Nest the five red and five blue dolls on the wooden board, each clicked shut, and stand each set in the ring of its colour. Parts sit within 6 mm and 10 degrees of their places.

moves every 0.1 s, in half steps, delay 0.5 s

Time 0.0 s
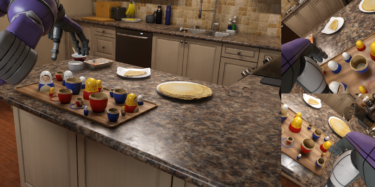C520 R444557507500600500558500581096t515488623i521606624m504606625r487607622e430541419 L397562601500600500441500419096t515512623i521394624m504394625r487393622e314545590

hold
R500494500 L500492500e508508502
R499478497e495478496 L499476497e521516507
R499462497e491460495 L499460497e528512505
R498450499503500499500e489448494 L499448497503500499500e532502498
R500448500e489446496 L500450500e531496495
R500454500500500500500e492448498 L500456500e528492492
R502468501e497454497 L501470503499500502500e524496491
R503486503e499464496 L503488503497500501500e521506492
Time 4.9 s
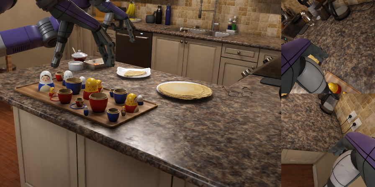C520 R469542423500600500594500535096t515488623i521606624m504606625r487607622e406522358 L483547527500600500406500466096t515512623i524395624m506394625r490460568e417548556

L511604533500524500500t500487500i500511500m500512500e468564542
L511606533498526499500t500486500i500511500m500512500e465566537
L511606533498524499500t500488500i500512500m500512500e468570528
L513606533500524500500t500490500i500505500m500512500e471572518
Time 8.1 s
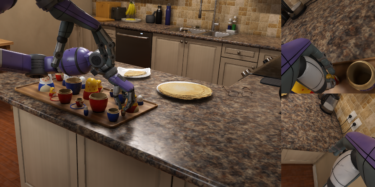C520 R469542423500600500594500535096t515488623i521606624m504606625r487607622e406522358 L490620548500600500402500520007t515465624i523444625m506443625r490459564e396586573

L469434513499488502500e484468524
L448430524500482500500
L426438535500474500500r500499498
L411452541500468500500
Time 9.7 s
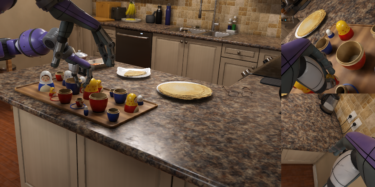C520 R469542423500600500594500535096t515488623i521606624m504606625r487607622e406523358 L443605570500600500407500463007t515465624i523444625m506442625r490458556e355574591

L501512498505500491500
L499524497509500484500t500496499r500500501
L497534497507500490500t499497499
L498538499i499501499r500500502
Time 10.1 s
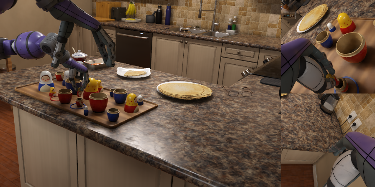C520 R469542423500600500594500535096t515488623i521606624m504606625r487607622e406522358 L441608570500600500408500460006t516465624i524444625m506442625r490458556e350573591

L500530500m500503499
L500518500m500502499
L500510500t500495499m500503499
Lt500494498i500502499m500504498
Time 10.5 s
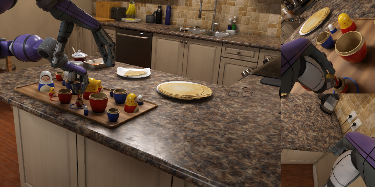C520 R469542423500600500594500535096t515488623i521606624m504606625r487607622e406522358 L441612570507600505409508460006t516465624i524444625m506443625r490458556e347573591

Lt500493498r500500499
Li500503500
Lt500495499i500502500m500503499
L500498500t500499500i500501500m500501500
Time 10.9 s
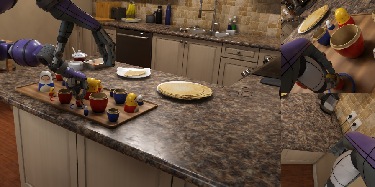C520 R469542423500600500594500535096t515488623i521606624m504606625r487607622e406522358 L441617570507600505409509460007t515465624i523443625m506443625r490457558e346574591

Lt500501500i500499499m500499500r500500501
L500498500t500501500i500498500m500499500
L500494500t500502500i500497500m500498500
L501476498500502500500t500502500i500497500m500497500
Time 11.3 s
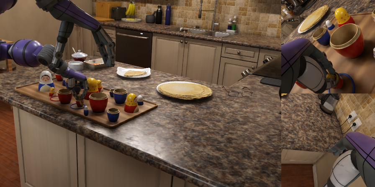C520 R469542423500600500594500535096t515488623i521606624m504606625r487607622e406522358 L441618570507600505409509460006t516464624i524444625m507443625r490457557e346574591

L501456496500506500500t500506500i500494500m500493500r500501501e499480504
L503452490500516500500t500508500i500490500m500490500r500502504
L507458485497528501500t500507500i500491501r500501505
L510466482497534501500r500501505
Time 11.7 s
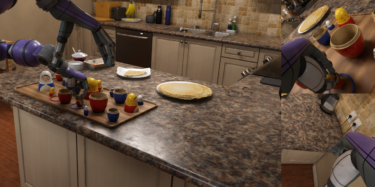C520 R469542423500600500594500535096t515488623i521606624m504606625r487607622e406522358 L441617570507600505409509460009t516466624i524442625m507441625r490457558e346574591

L510474480499536502500t500502500r500500504
L511480478499538502500
L509486478499538502500r500500502
L509492478499538502500
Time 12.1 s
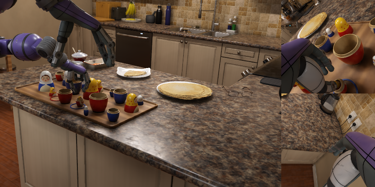C520 R469542423500600500594500535096t515488623i521606624m504606625r487607622e406522358 L442608569508600504406509468024t515473624i524434625m507433625r490459560e346571591

L511496478499538502500
L511500478499538502500
L510504480499538504500
L511508478501538504500
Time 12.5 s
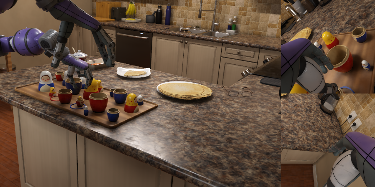C520 R469542423500600500594500535096t515488623i521606624m504606625r487607622e406522358 L444603564507600501400507495030t515475624i524431626m507430625r490459565e348570591

L509510478501538503500
L509512478501536503500
L509514478501538503500
L511516478499538502500
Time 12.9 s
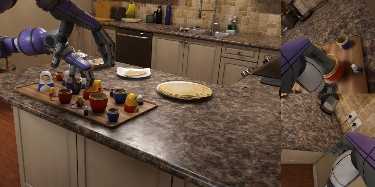C520 R469542423500600500594500535096t515488623i521606624m504606625r487607622e406522358 L446602559505600499403506524030t515476624i524431626m507430625r490459566e351572591

L511518478499538502500
L511520478502538501500
L509522478502538501500
L509522478501538503500e539510489
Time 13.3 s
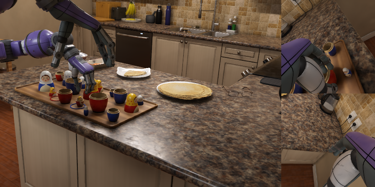C520 R469542423500600500594500535096t515488623i521606624m504606625r487607622e406522358 L448605554503600499414503550030t515476624i524431626m507430625r490459566e358575591

L509518480501534503500
L507516483502526501500
L506514489502518501500
hold
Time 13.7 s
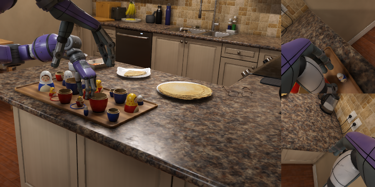C520 R469542423500600500594500535096t515488623i521606624m504606625r487607622e406522358 L450609550501600499432502573030t515476624i524431626m507430625r490459566e366579589

hold
hold
hold
L497522501t500498501i500503500m500503500
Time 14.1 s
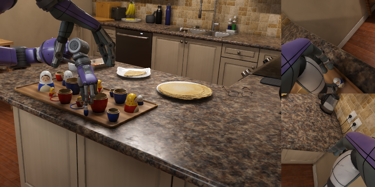C520 R469542423500600500594500535096t515488623i521606624m504606625r487607622e406522358 L452613545500600500450500587030t515476624i524431626m507430625r490459566e373582586

L497540503t500493501i500509500m500509500
L499532502t500494500i500506500m500506500
L499516502t500494499i499504499m500503499r500500499
L500506500t500498500i500503500m500502500r500501500
Lt500496500i500504500m500505500
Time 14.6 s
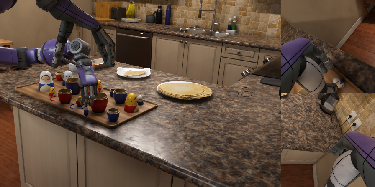C520 R469542423500600500594500535096t515488623i521606624m504606625r487607622e406522358 L452614545500600500452500588030t515476624i524431626m507430625r490459566e375582586

Lm500504500r500500501
Lt500497499m500501499r500499500
Lt500493498i499504499m499503499r500499498
Lt500491498i499505499r500500497
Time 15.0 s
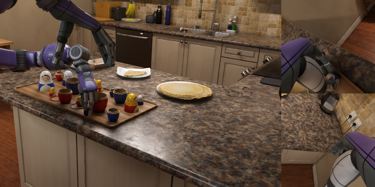C520 R469542423500600500594500535096t515488623i521606624m504606625r487607622e406522358 L452620546500600500452500588016t515469624i523438625m507437625r490459566e373584586

Lm500504499r500500497
Li499505498r500500497
Lt501495499i500504499r500500497
L500490500t501497499i500502499m500501499r500500497
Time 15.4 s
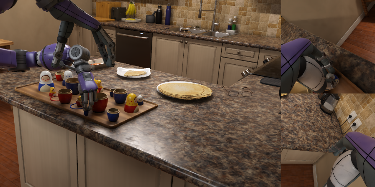C520 R469542423500600500594500535096t515488623i521606624m504606625r487607622e406522358 L452620546500600500452500588010t515466624i524441626m507440625r490460566e373584585

L500478500t501498499r500499498
L500466500m500501500
L500456500t500499499r500500501
L500446500t501496499i499503499
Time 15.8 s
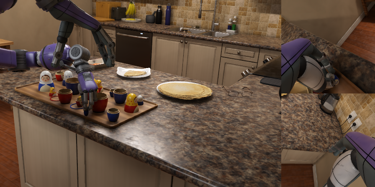C520 R469542423500600500594500535096t515488623i521606624m504606625r487607622e406522358 L452620546500600500452500588007t515464624i523442625m506442625r490459562e373584586

L499440502
L507438513500494500500t501495499
L512446527500484500500m500502499r500499499
L518454548500474500500t501496499
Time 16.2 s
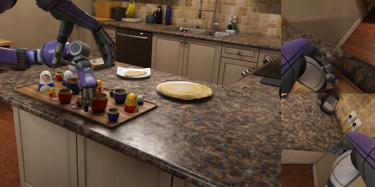C520 R469542423500600500594500535096t515488623i521606624m504606625r487607622e406522358 L452614546500600500452500588008t515465624i524442625m506442625r490458560e374583586

L524466562500466500500t501497499
L529482568500462500500e494480506
L530492570500460500500
L528502572500460500500
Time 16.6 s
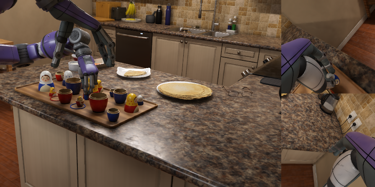C520 R469542423500600500594500535096t515488623i521606624m504606625r487607622e406522358 L453601548500600500449500586007t515465624i524442625m506442625r490459561e376579586

L526508569500462500500
L529516568503464499500t500496499
L529522568503464499500t500495499
L527524567500462500500t501494499r500500499
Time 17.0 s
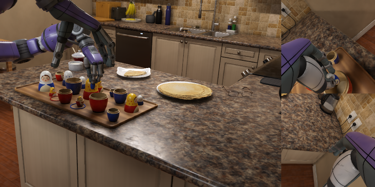C520 R469542423500600500594500535096t515488623i521606624m504606625r487607622e406522358 L458595561500600499429500570008t516465624i524442625m506442625r490458560e376574587

L527526567500462500500i499504499m500502499
L528528570502462501500r500500498
L528528570503462499500t500496499i500503499r500500499
L529524568503462499500t500497499i500502499m500501499r500500501
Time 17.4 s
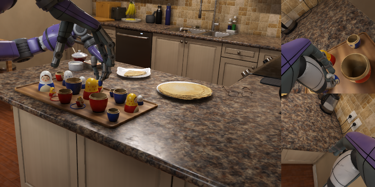C520 R469542423500600500594500535096t515488623i521606624m504606625r487607622e406522358 L464597576500600500412500547008t515465624i524442625m506442625r490458560e375573588

L528524565503462499500t500498499
L521520546501472498500t500499500i499501500m500501500r500501503
L514516530500482500500
L506508514502492501500t501496499i499503500
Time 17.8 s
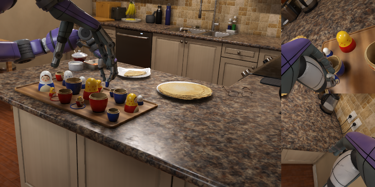C520 R469542423500600500594500535096t515488623i521606624m504606625r487607622e406522358 L470603592499600499402499520007t516464624i524442625m507442625r490458558e377574587

Li500502499
L500500500t501497499
Lt501498499
L500502500501500498500t500499500i500501500m499500500r500500501
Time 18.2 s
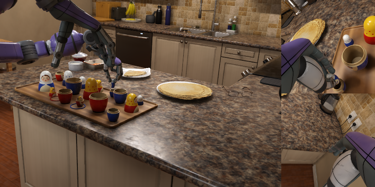C520 R469542423500600500594500535096t515488623i521606624m504606625r487607622e406522358 L475608604500600499400500496008t515465625i524442625m507442625r490459561e381575585

L498512499499500491500r500500502
L494522500499500485500t500497499i499502499
L494532500i499502499e470514507
L498536499499500496500m501501500
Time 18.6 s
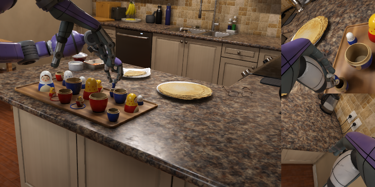C520 R469542423500600500594500535096t515488623i521606624m504606625r487607622e406522358 L476608605500600500400500494008t516465624i524442625m507442625r490459561e382575585

L502530501i500503500
L502518501t501496499m500502499r500500499
Lr500500498
Li499503499
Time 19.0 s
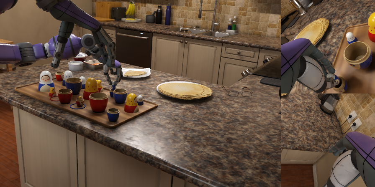C520 R469542423500600500594500535096t515488623i521606624m504606625r487607622e406522358 L475612605507600500400507494008t515465624i524442625m506442625r490459563e379577586

Lm500501500
L500500500t501497500i499502499
Lt500498500m501500500
Lt500499500i500501500m500500499
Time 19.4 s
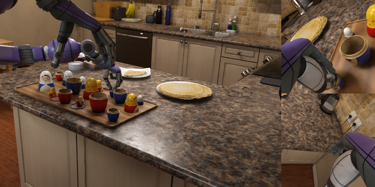C520 R469542423500600500594500535096t515488623i521606624m504606625r487607622e406522358 L475617605507600499400507494007t515465624i524442626m506442625r490459563e377579586

L500498500t500500499i500499500
Lt500501499i500499500m499499500
L500494500t500502500i500498500m500498501
L500478500t500503500i500497500m500497500
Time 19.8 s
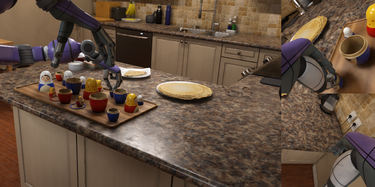C520 R469542423500600500594500535096t515488623i521606624m504606625r487607622e406522358 L475617605507600499400507494007t516465624i524442626m506443625r490459561e377579586

L501460498t500506500i500492500m500494500r500500501
L513452492500496500500t500511500i500488499m500488500r500500503
L529456480499492502500t500511501i500488500m500488501r500501504
L548468467501490504500i500493500
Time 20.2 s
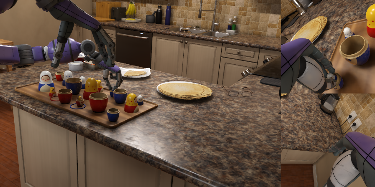C520 R469542423500600500594500535096t515488623i521606624m504606625r487607622e406522358 L475617605507600499400507494009t515466624i524441626m506442624r490459561e377579586

L564478457501486504500t500504500
L570488453501484504500
L570496451501484504500r500500501
L570506451501484504500
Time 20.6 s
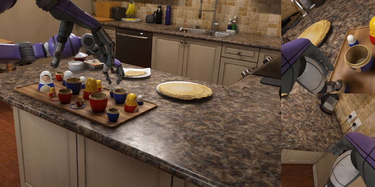C520 R469542423500600500594500535096t515488623i521606624m504606625r487607622e406522358 L477609604507600499401507492027t515474624i524432625m506433625r490459563e378577586

L570516453501484504500
L561522459499486502500
L551528466499488502500
L532532479501492503500
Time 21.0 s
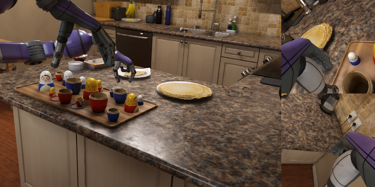C520 R469542423500600500594500535096t515488623i521606624m504606625r487607622e406522358 L491605594504600500402504482037t515480624i524427626m506427625r490460565e391574581

L514532490
L505522497
L500508500
hold
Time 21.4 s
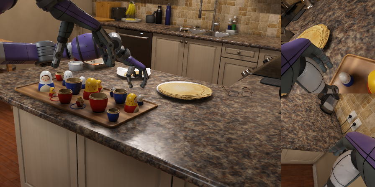C520 R470542423500600500594500535096t515488623i521606624m504606625r487607622e406522358 L505608585501600499404500471038t515480624i524427626m506427625r490460566e407572570

hold
hold
hold
L500524500t500495500i500506500m500505500
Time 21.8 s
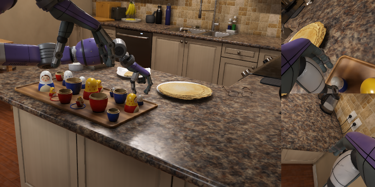C520 R469542423500600500594500535096t515488623i521606624m504606625r487607622e406522358 L508614582500600500405500468038t515480624i524427626m506427625r490460566e411573564

L500546500e496514499
L500540500t500495500i500506500m500505500
L499516502t500496500i500506500m500505500
L500506500t500496500i500506500m500505500
Lt500496500i500506500m500505500
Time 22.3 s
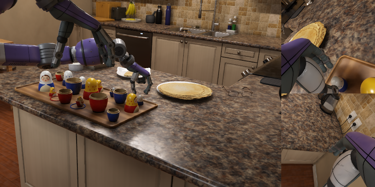C520 R469542423500600500594500535096t515488623i521606624m504606625r487607622e406522358 L508614583500600500405500468037t515480624i524427626m506427625r490460566e411573564

Lt500496500i500506500m500505500
Lt500496500i500506500m500505500
Lt500499499i500502499m500501499
Lt500493498i499503498m500502498r500500499
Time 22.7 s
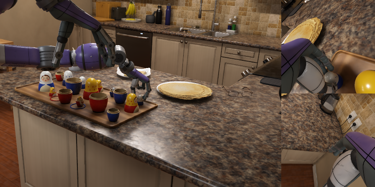C520 R469542423500600500594500535096t515488623i521606624m504606625r487607622e406522358 L508621583500600500405500468024t515474624i524435626m506434626r490460566e411575564

Lt501487496i499505497m500504497r500500497
Lt501484496i498507498m500506498
Lr500500497
L500498500t501487496m500506498r500500497
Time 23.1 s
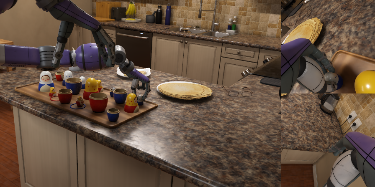C520 R469542423500600500594500535096t515488623i521606624m504606625r487607622e406522358 L508621583500600500405500468017t515472625i524440626m506439626r490460566e411575564

L500494500i499509497m500507497r500500497
L497474501r500500497
L492454506500498500500
L481438515500496500500i498507497r500499497
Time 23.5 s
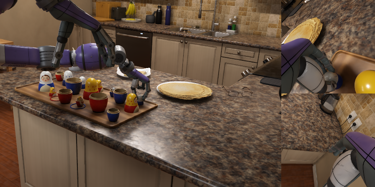C520 R469542423500600500594500535096t515488623i521606624m504606625r487607622e406522358 L508621583500600500405500468015t515470624i524440626m506439625r490460564e411575564

L466432523500494500500
L449434536500492500500
L436448545498490499500r500499498
L430464549498490499500
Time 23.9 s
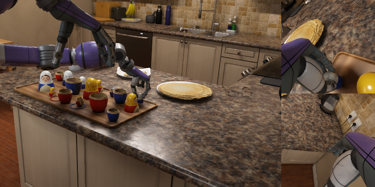C520 R469542423500600500594500535096t515488623i521606624m504606625r487607622e406522358 L507617583500600500405500468015t515470624i524441626m506439625r490460560e411575565

L427482550499490502500
L430500549499488502500r499498499e437500539
L435512547499488502500
L449522536500492500500
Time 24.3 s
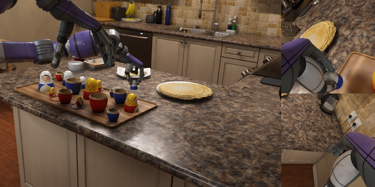C520 R469542423500600500594500535096t515488623i521606624m504606625r487607622e406522358 L499603589500600501407500463015t515470624i524440625m506439625r490459557e404571572

L462528526500494500500
L478528516
L492524506
L499514502
